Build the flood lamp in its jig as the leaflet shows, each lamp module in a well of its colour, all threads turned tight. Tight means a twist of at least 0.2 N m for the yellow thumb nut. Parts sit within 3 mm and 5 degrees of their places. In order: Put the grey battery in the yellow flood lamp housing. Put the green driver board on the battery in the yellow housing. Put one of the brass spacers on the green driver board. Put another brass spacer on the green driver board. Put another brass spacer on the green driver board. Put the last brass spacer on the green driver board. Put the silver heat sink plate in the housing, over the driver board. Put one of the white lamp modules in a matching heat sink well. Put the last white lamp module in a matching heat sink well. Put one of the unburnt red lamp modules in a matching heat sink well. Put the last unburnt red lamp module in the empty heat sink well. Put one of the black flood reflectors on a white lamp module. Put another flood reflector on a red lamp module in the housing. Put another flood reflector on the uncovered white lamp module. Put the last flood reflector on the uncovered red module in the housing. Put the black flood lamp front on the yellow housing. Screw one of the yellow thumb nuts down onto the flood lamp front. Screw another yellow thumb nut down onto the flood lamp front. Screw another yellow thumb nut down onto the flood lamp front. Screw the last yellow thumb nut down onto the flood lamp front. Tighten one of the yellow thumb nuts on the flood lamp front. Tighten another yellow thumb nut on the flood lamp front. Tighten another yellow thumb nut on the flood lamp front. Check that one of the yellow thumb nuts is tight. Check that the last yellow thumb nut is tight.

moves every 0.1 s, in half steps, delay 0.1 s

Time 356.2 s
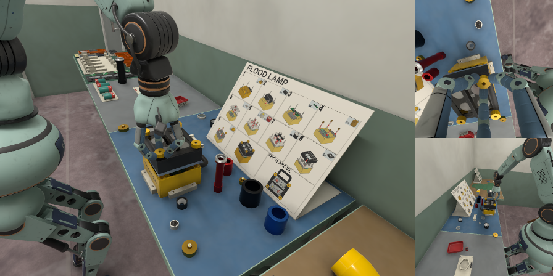C532 R478578359500600502405499530019t500482645i515509646m485508646e417464392

hold
hold
R500500500498492500500t500509496i489494494m512493493
R502500500496480500500t500503499i496498498m504497498
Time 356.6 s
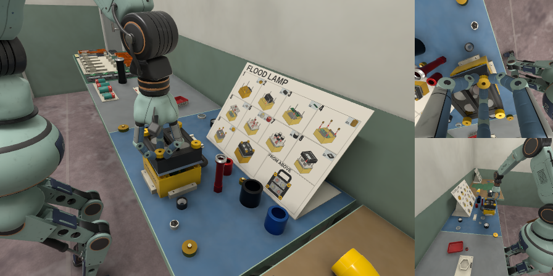C532 R478578359500600502406499535019t500482645i515509646m485508647e417464392

R502500498498446498500t500499500i501500500m499501500
R502500498500410498500t500497500i503501500m498502500
R500500500500392498500t500497500
R500502500500390498500
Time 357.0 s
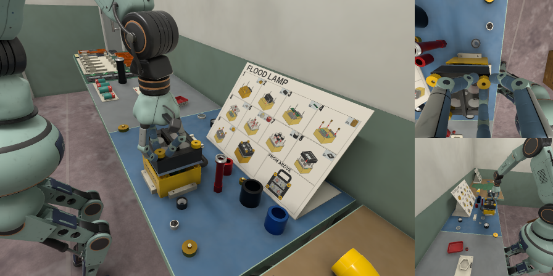C532 R479578359500600501401500486024t500480646i516511646m482509647e417464392

R500500500500390498500t500501500
R500500500500388500500t500501500
R500500500500390500500
R500500500500390498500t500499500i501500500m498501500
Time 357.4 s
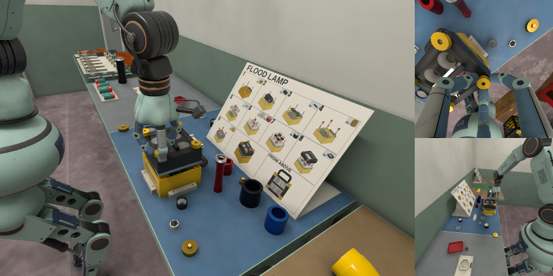C532 R479578359500600501444500417025t500480646i517511646m482510647e417464392

R500500500500390498500
R500500500500390498500
R500500500500390500500
R500500500500390500500t500499501i501501501
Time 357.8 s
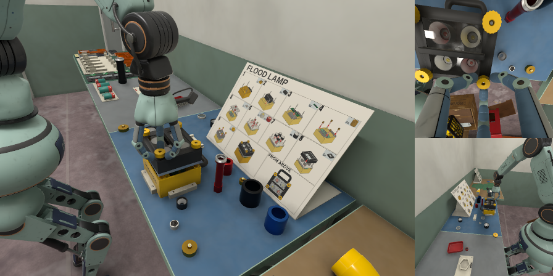C532 R479578359500600501524500403027t500479646i518511646m480511647e417464392

R500500500500390498500
R500500500500388498500t500498501i502501501
R500500500500390500500t500499500i501500500
R500500500500390500500
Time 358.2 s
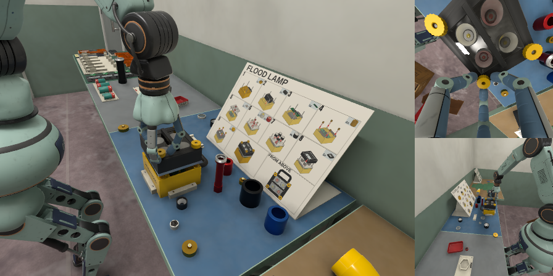C532 R479578359500600501588500453029t500478647i519512647m480511647e417464392

R500500500500392498500
R500500500500388498500
R500500500500390500500
R500500500500390500500
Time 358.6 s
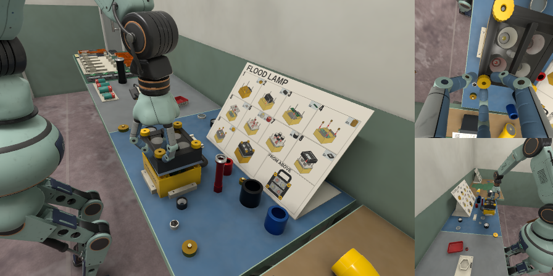C532 R479578359500600501594499534030t500477646i520511647m480511647e417464392

R500500500500388498500
R500500500500388498500
R500500500498390498500
R500500500498390498500
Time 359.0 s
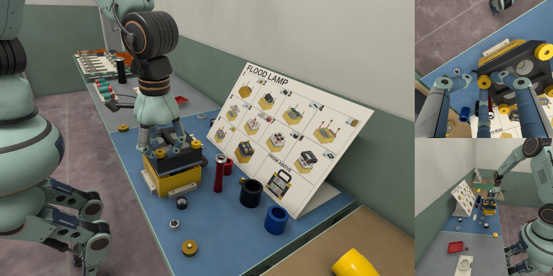C532 R479578359500600501538499593030t500477646i520511647m480511647e417464392

R500500500500390500500
R500500500500390500500
R500500500500390500500
R500500500500398498500
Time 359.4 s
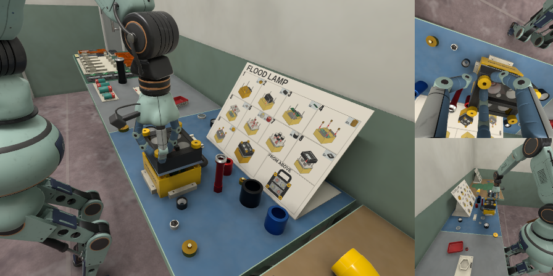C532 R479578359500600500457500590030t500477646i520511647m480511647e417464392

R500500500500436498500
R500500500500478500500
R500500500
hold
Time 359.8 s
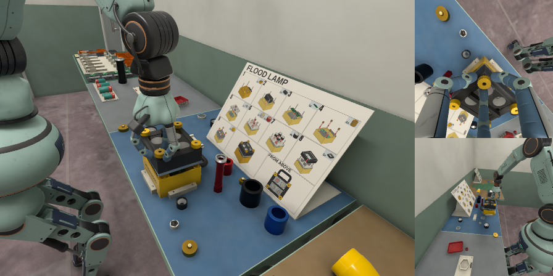C532 R479578359500600501426500567030t500477646i520511647m480511647e417464392

hold
R500500500500506500500t500505500i496498500m505498500
R500502500500518500500
R500502502500554500500i496498500m505498500
R500502502500590500500t500501500i499499500m502499499
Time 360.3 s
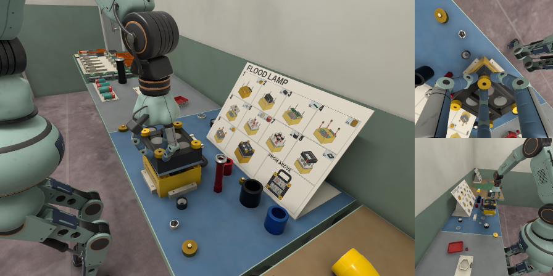C532 R479578359500600501430500571024t500481646i518510647m483510647e417464392

R500502500500606502500t500503498i495497497m505496497
R500502500500610502500t500507497i490495495m509494495
R500500500500610500500t500509496i487494494m511492494
R500500500500610500500
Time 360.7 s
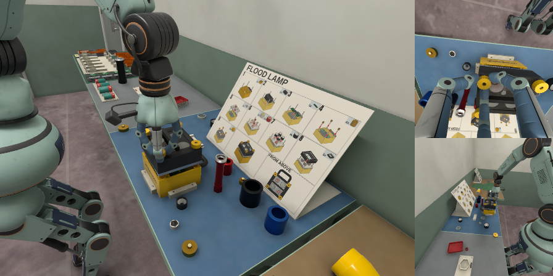C532 R479579359500600500497500600021t500482646i517509646m485510646e417464392

R500500500500612502500m509493495
R500498500500612502500t500508496
R500498500500610500500m509493495
R500500500500608500500
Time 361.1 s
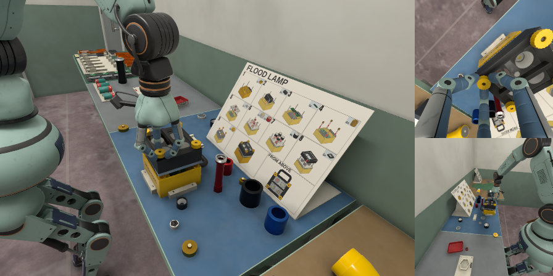C532 R479579359500600500573500569020t500482646i516508646m485509646e417464392

R500500500502610500500
R500498500502610502500
R500498500500610502500
R502500500500610500500
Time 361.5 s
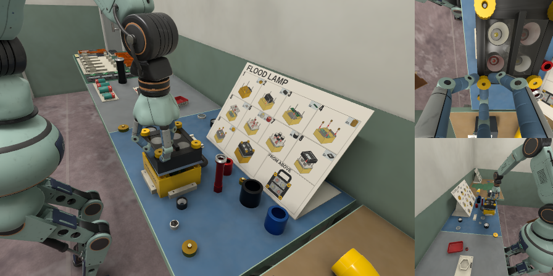C532 R478579359500600501600500493020t500482646i516508646m485509646e417464392

R500498500500610500500
R500498500500610502500
R500500502500610502500
R500498502500610500500
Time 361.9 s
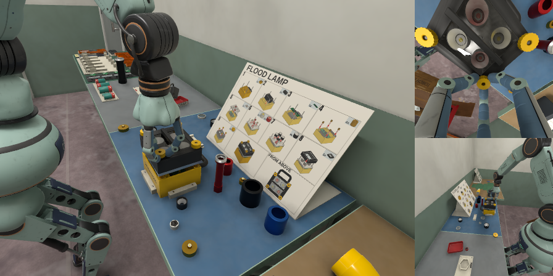C532 R479579359500600500562500422020t500482646i515508646m485509646e417464392

R500498500500612500500
R502498500500610500500
R502498500500610500500
R500498500500610500500
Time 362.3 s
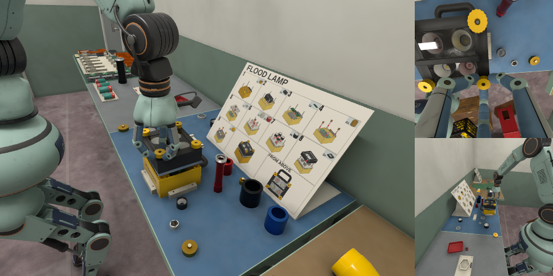C532 R479579359500600500484500401020t500482646i515508646m485509646e417464392

R500498500500610500500
R502498502500610502500
R502498502500610502500
R502498500500610500500i490494495m510492495
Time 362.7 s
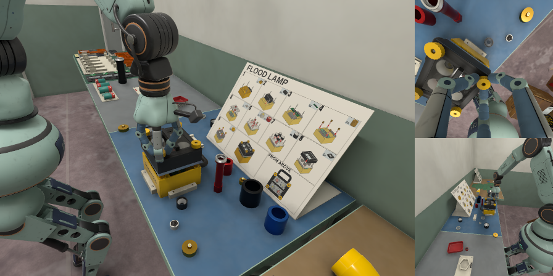C532 R478579359500600500416500445020t500482646i515509646m485509646e417464392

R500498500500610500500
R500498500500604500500
R502498500500564500500
R502498500500522500500
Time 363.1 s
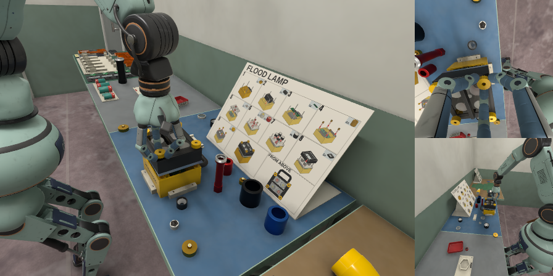C532 R478579359500600500403500524020t500482646i515508646m485509646e417464392

hold
hold
R502498500500494500500t500504498i495497497m505496497
R502498500500480500500t500499500i499500500m501500500
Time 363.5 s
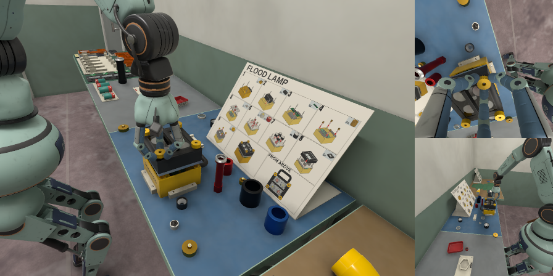C532 R478579359500600500406500533020t500482646i516509646m485509646e417464392

R500498500500444498500t500498500i502501500m498501500
R500498500500408498500t500497500i503501500m497502500
R500500500500394500500
R500500500500390500500
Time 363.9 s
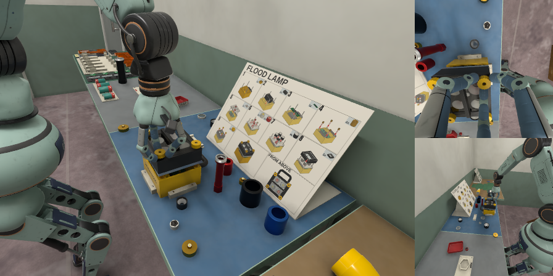C532 R479578359501600500400501494025t500480646i517511647m482510647e417464392

R500500500500390498500i501501500m499501500
R500500500500390498500t500499501i501501500
R500500500500390500500t500498501m499500500
R500500500500390500500m499500500
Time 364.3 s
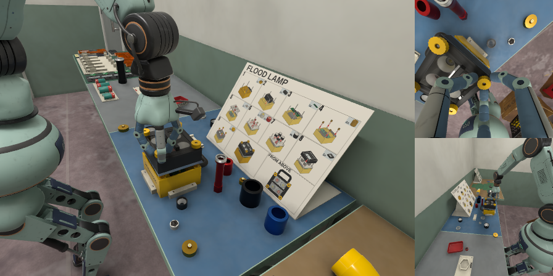C532 R479578359500600500437501422028t500479646i519511646m481511647e417464392

R500500500500390498500
R500500500500390498500
R500500500500390500500
R500500500500390500500
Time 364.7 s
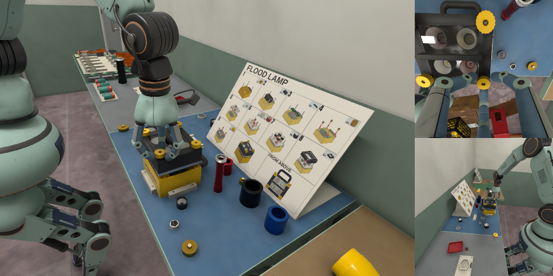C532 R479578359500600500515500401030t500477647i520511646m480511647e417464392

R500500500500390498500
R500500500500390498500
R500500500500388500500
R500500500500390500500
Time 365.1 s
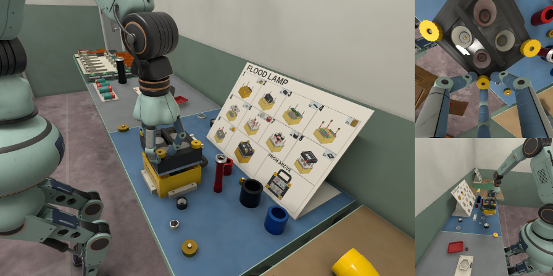C532 R479578359501600500584500445030t500477647i520511646m480511647e417464392

R500500500500390500500
R500500500500390498500
R500500500500388498500
R500500500500390500500
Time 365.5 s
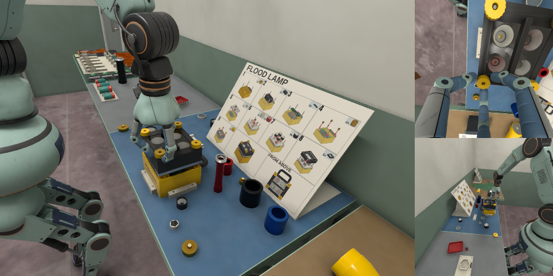C532 R479578359500600501597499525030t500477647i520511646m480511647e417464392

R500500500500390500500
R500500500500388498500
R500500500500390498500
R500500500498392498500
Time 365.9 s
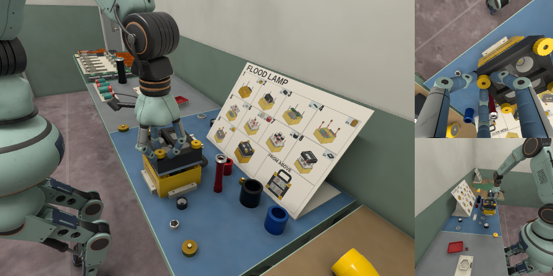C532 R479578359500600501545499589030t500477647i520511646m480511647e417464392

R500500500498392498500
R500500500500388500500
R500500500500388500500
R500500500500398498500
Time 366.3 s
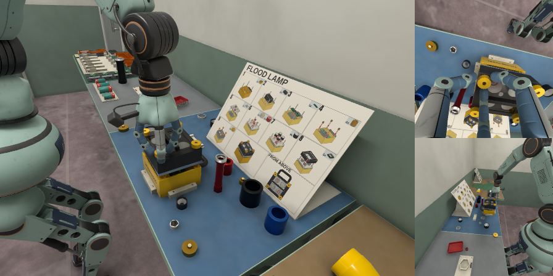C532 R479578359500600500465500594030t500477647i520511646m480511647e417464392

R500500500500438500500
R500500500500478500500
hold
hold
